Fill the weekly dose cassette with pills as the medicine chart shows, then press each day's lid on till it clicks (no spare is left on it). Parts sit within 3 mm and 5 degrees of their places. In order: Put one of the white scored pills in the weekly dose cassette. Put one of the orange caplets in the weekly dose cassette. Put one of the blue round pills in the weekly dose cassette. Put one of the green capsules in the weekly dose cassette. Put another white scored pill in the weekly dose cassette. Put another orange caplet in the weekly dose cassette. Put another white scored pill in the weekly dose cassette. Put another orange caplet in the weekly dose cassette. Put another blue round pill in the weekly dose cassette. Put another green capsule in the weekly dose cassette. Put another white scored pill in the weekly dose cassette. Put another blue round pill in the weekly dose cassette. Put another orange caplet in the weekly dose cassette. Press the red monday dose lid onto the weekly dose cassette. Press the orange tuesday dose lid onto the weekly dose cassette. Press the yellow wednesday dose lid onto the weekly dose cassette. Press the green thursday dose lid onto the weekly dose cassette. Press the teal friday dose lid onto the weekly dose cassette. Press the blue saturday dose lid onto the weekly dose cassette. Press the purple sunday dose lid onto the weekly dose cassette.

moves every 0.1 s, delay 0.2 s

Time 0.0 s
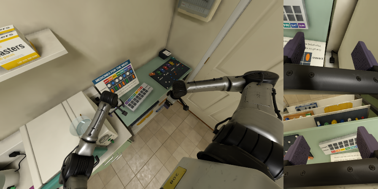C560 R554658317500600500426500433094e631586308 L456662305500600500426500433094e434624227

hold
B500498502
B500494507
B500489514
B500483521
B499477527
B499471534
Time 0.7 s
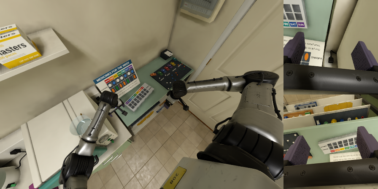C560 R553656325500600500426500433094e630585314 L455660313500600500426500433094e433623235

B498466540
B496460546
B495455551
B492450556
B489445561
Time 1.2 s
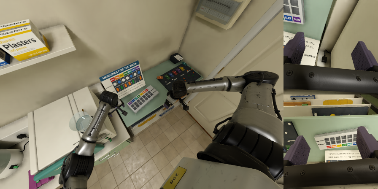C561 R553661324500600500427500431094e630590312 L455666309500600500427500432094e433628232

B486442564
B482438568
B478437570
B473435572
B469435573
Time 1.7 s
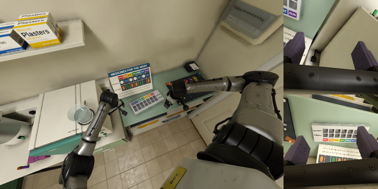C561 R554656324500600500427500432094e631585312 L457660310500600500427500432094e433622233

B465436575
B461438575
B459441574
B457446571
B455450570
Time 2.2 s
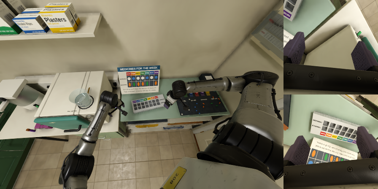C560 R555658325500600500428500431094e631587314 L457662309500600500428500431094e434624233

B455454568
B455459565
B457465560
B459470556
B462475551
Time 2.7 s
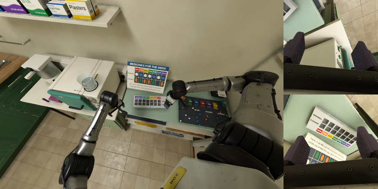C560 R556658324500600500427500431094e632587314 L458662309500600500427500431094e435625233

B466479546
B471483540
B475487534
B479490527
B484492521
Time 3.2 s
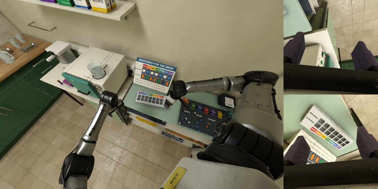C560 R554657325500600500427500432094e631586315 L456661311500600500427500432094e434623235

B489495514
B494498507
hold
hold
hold
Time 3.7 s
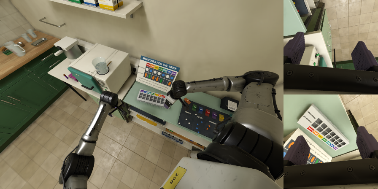C560 R552658324500600500426500433094e630587315 L455662312500600500426500433094e432624234

hold
hold
R500501500 L500501500
R500505500e500505500 L500505500e500505500
R500512500e500512500 L500513500e500513500
R500520500e500520500 L500520500e500520500
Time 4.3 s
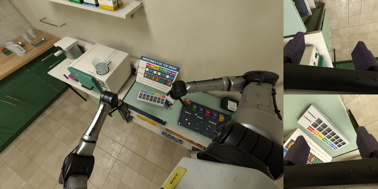C560 R552658325500600500426500433094e630587315 L455662312500600500426500433094e432625234

R500525500e500526499 L500525500e501523500
R500527500e500528498 L500527500e501523499
R500523500e500523499 L500523500e500521499
R500520500e500520500 L500520500e500520500
R500519500e500519500 L500518500e500520500
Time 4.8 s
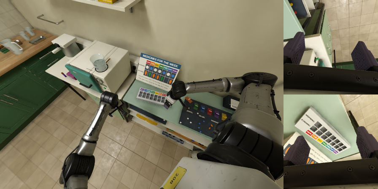C560 R556661325500600500427500431094e634590316 L459666310500600500427500431094e439627232

R500519499e500519500 L500519500e500520500
R500517500e500517501 L500517500e499519500
R500511500e500510503 L500512500e498516501
hold
hold
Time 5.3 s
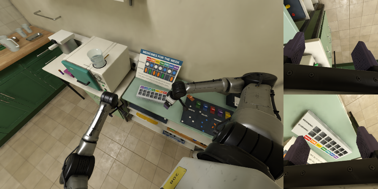C560 R554660324500600500426500432094e631589314 L456664311500600500426500432094e434625232

hold
hold
R500501500
hold
R499501500
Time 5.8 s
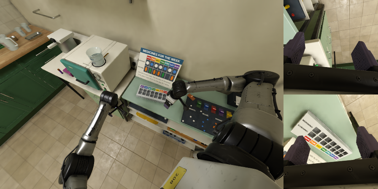C560 R554661326500600500426500433094e631590317 L456665314500600500426500433094e434628236

R497501500500499501500 L500500500
R494501500501498503500e501509496
R492502501501497504500e501516493
R491503501501496504500e501523490
R489503501502496505500e501526488
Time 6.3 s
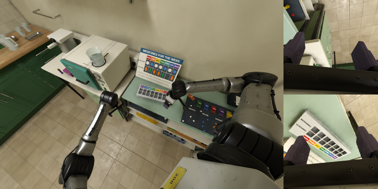C560 R553661327498600500427499432094e632592316 L456665314500600500426500433094e434628236

R489503501503496506500e501528485
R490503502503495506500e501532481
R490503503504496506500e500535478
R492503504504497506500e499537474
R495504505504497506500e498538469
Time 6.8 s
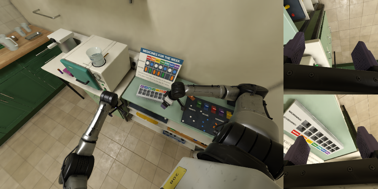C560 R547663327488599504433495426094e632606308 L456665314500600500426500433094e434628236

R500505505504498505500e497538465
R504506505505500504500e495538462
R509507504505501503500e493537458
R514508502504502502500e492534455
R519510501503504501500e490532453
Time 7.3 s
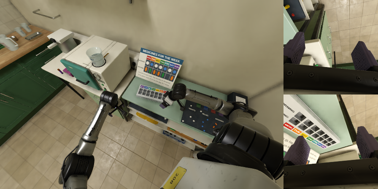C559 R545659330478597510438494422094e630621293 L456659313500600500427500432094e435622234

R525513498502505499500e487529451
R529515494501505497500e485526449
R532516490500505496500e484522449
R535518486499506496500e483518449
R537518482498506495500e482514450
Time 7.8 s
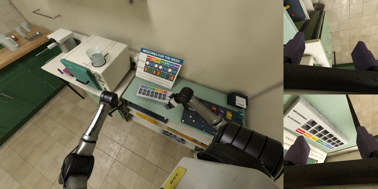C560 R557671330478596516432497427094e624643266 L456665314500600500426500433094e434628236

R537518478497506494500e481510453
R535517475496506494500e481507456
R533516472495505494500e481505460
R531515471494505494500e481503464
R528513472494505495500e483501468
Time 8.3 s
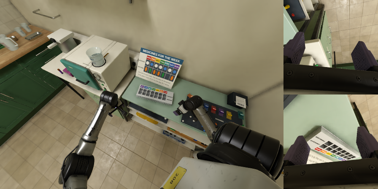C560 R577680319489598514424500435094e615650239 L456665314500600500426500433094e434628236

R524510474495504496500e485499473
R520508476495503496500e487499477
R516506479495503497500e489499482
R511505484496502498500e491499487
R507503490498501498500e494499491
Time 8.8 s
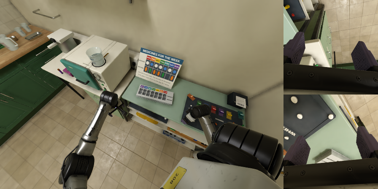C560 R591687304498600504419500441094e606650222 L456665314500600500426500433094e434628236

R503501495
hold
R500500500
hold
hold
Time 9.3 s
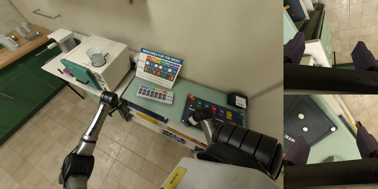C560 R595688299500600500418500443094e603650218 L456665314500600500426500433094e434628236

R500500500500500500460
R500500500500500500460
R500500500500500500460
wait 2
R500500500500500500460
R500500500500500500460
R500500500500500500460
hold
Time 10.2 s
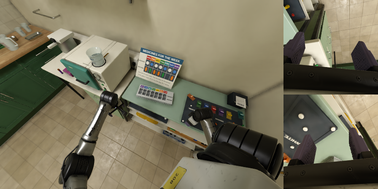C560 R595688299500600500418500443062e603650218 L456665314500600500426500433094e434628236

hold
hold
hold
hold
hold
